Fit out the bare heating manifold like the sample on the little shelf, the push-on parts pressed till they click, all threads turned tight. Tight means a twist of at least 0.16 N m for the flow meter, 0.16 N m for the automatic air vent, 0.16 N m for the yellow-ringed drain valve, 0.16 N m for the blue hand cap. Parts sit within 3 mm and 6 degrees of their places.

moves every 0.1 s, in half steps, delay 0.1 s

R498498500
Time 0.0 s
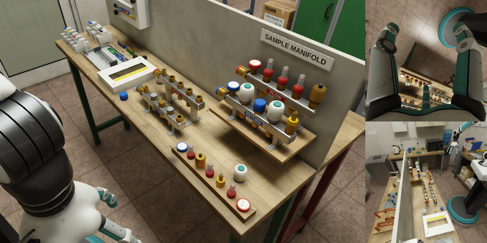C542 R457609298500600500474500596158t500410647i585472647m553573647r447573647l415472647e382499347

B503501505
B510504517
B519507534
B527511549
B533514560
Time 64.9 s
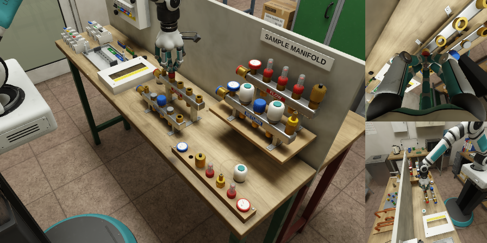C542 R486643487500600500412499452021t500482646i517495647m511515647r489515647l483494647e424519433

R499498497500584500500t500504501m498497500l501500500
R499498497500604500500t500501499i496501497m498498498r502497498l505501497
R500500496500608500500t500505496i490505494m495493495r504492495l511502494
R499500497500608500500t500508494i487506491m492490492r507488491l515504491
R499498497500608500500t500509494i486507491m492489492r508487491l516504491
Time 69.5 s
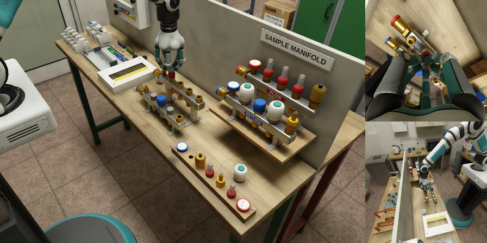C542 R486643487500600499557499418021t500481646i518495646m510515646r489515646l482494646e424519433

R499498497500392500500
R499498497500392500500
R499498497500392500500
R500498496499392502500
R500498496499392502500
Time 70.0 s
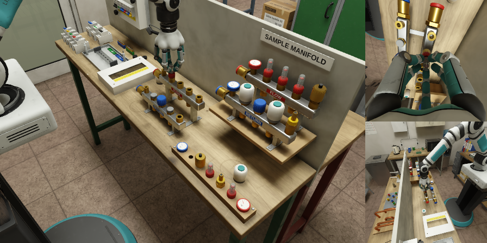C542 R486643487501600500600499503024t500480647i519494646m512516646r488516647l481494646e424519433

R501498498500392500500
R501498498500392500500
R499498497500392500500
R500498496500392500500
R500498496500392500500
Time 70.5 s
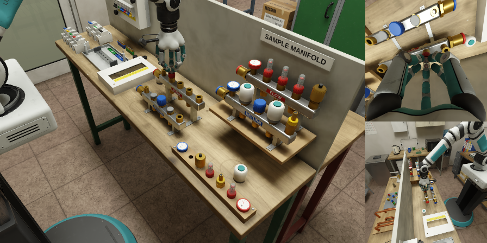C542 R486643487500600500553500585024t500480647i519494646m512516646r488516647l481494646e424520433

R499498497500392500500
R499498497500392500500
R499498497500392500500
R499498497500392500500
R501498498500392500500
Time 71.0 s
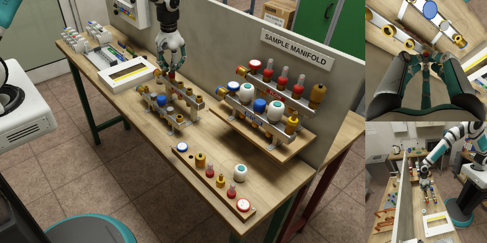C542 R486643487500600500458500591024t500480647i519494646m512516646r488516647l481494646e424519433

R501498496500392500500
R500498496500392500500
R499498497500392500500
R499498497500392500500
R499498497500392500500
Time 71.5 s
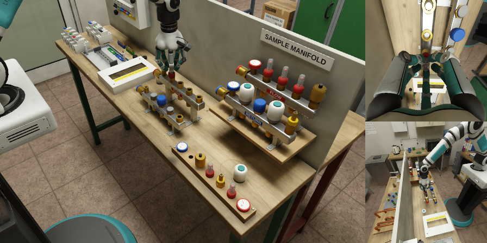C542 R486643487500600500401500514024t500480647i519494646m512516646r488516647l481494646e424519433

R500498496500404500500
R500498496500444500500
hold
R499498497
hold
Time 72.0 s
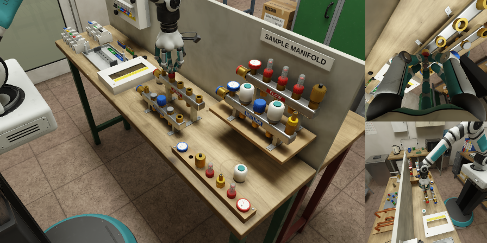C542 R486643487500600500413500452024t500480647i519494646m512516646r488516647l481494646e424520433

Rt500503500i498501500m499498500r502498500l502501500
Rt500505500i496502500m497496500r503496500l504501500
R501498498502502501500t500505500r503495500
Rt500505500i495501500m497496500r503495500l505502500
R500498496500502500500t500500499i495501500m497496500r503495500l505502500
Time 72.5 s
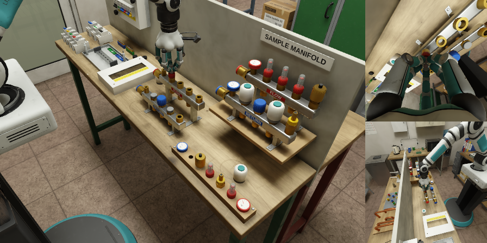C542 R486643487500600500412500453015t500485647i516495647m509513647r491513647l484495647e425520433

Ri495501500m497496500r502498499l505502500
R499498497500516500500t500508496i492503495m495493495r507491494l509503495
R499498497500554500500t500519490i479507485m487483485r514481484l521507484
R500500496500588500500t500523486i472510476m482477477r518475476l529510476
R500498496500602500500t500519488i476508481m484480481r515477480l525507481
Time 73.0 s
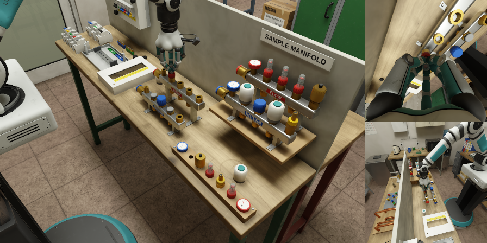C542 R486643487500600500403500477010t500487646i512496646m508510646r493511647l487496646e425520433

R500496496500604500500t500521486i473509479m483478478r517475477l527508479
R500496496500606500500t500523484i471510476m481475475r518472474l530509476
R500496496500606500500t500525482i469510473m480474473r519471471l532509473
R500496496500606500500t500525483i469510474
R500496496500606500500
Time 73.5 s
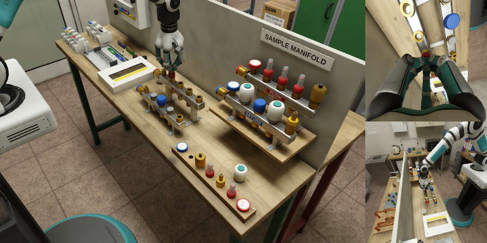C542 R486643487500600500426500567009t500487646i512496646m507510646r493511646l488496646e425520433

R500496496500606500500
R500496496500606500500
R500496496500606500500
R500496496500606500500
R498496495500606500500
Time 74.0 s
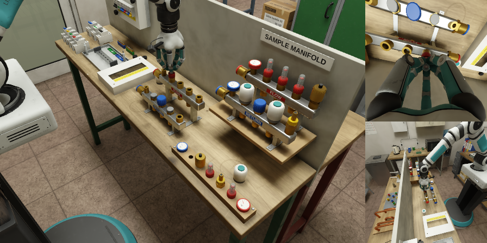C542 R486643487500600500513500599009t500488646i512496646m508510646r493511646l488497646e425520433

R498496495500606500500
R500496496500606500500
R500496496500606500500t500525482i470511474m479476474l531507474
R498496495500606500500i470514474m476477474r516469472l531503475
R499494497501600498500i471515475m474479474r513468473l531500477
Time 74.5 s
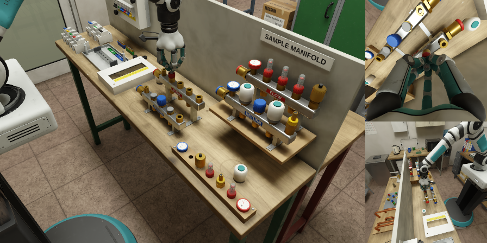C542 R486644487500600499589500545010t500488645i511493646m512507646r498513645l489501645e425520433

R499494497501584498500i471517474m472480474r511467473l530497477
R498494499502562501500t501524482i472518474m470481473r509467473l530495477
R498494499502532501500t501524482i472520473r508466473l530494477
R500494500501512498500t501524482m468482473r507466473l531493477
Rt502525482i473522473r506465473l531492477
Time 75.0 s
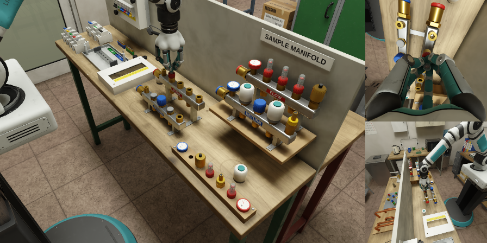C542 R486644486499600500600501492010t500488645i511492646m513506645r501513645l490502644e425520433

Rt502525482m467483473r505465473l531491477
R500494500500508500500t502525482i473523473m467483472r505464473l531489477
R500494500500532500500t502525482i473524473m466483472r504464473l532488477
R501494498500548500500t502525482i474525473m466484472l532487477
R499494497500534500500t502525481i474526473m466485472r503463473l533486476
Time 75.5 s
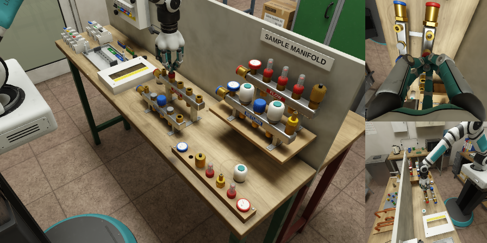C542 R486644487500600500598500478010t500488645i511492645m513505645r501513645l489502644e425520433

R499494497501514498500t503525481m465486473r502462473l533484476
Rt503525481i475527473m464486473r500462473l533481476
Rt503525481i476528473m464487473r500461473l534480476
Rt503525481i476529473m463487472r499461472l534479475
Rt504525481m463488472r499460472
R501492496t504525481
R501490496t504525480
Rt504526481
Rt504526481
Rt504526480
Rt503525481i476527473m464487473r500461473l534481475
Rt502513492i485513488m481490488r502478488l520493489
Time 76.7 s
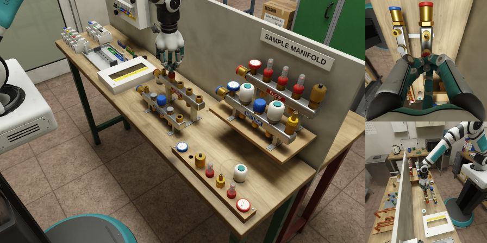C542 R486644487500600500595500469009t500488645i510492645m513505645r501513645l489503644e425520433

Rt500499500i499500500m500499500r501500500l500500501
R500490496500506500500i501500500m500501500r500501500l499500500
Rr499501500
R500482496500504500500t500501499i500502499m499501499r498500499l500499499
R500466496t500500499i501501499m500502499r498500499l499499499
R501444492500498500500t500496499i504500499m501505500r495503500l495497500
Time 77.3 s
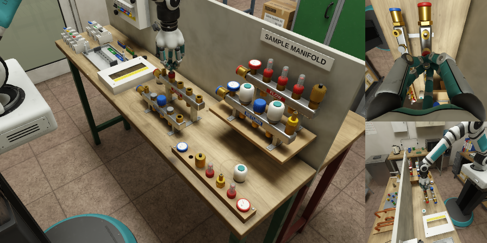C542 R486641487500600500594500467015t500485646i513491646m515507645r500515645l486503645e424519432

R504428484500492500500t500495500i505501500m500508501r491503501l494494501
R511428464500484500500i505502501m499507502r491502502l495493502
R520442439500474500500m498505501r493500501
R527462421500466500500t500499501m498503501r496500501l499497501
R533480410499464502500
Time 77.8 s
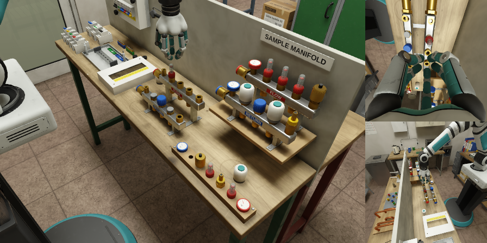C542 R490625478500600500598500481023t500480646i518493646m513515646r490517646l481496646e419512425

R535494404497464501500l499499500
R536504402498464499500r499500500
R534512404500464500500l500499500
R533516406500462500500
R533518406500462500500
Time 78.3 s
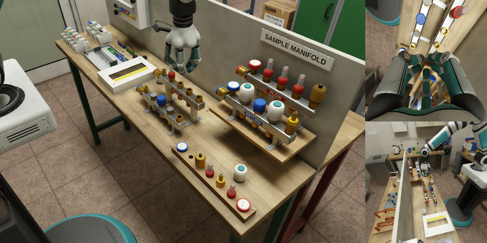C542 R499625453500600500599500514024t500480647i519493646m512516647r489517646l481494646e421509415

R533522406498464499500
R533524406498464499500
R534526408500462500500
R534526408501462498500
R532528407499464497500
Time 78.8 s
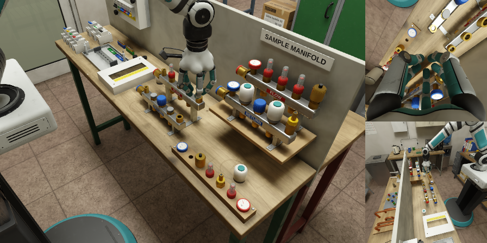C542 R509632429499600500588500547024t500480647i519493646m512516647r489517646l481494646e427511407

R532528409498464499500
R533530410500462500500
R532532409500462500500
R531534411498464499500
R531534411498464499500i501500500
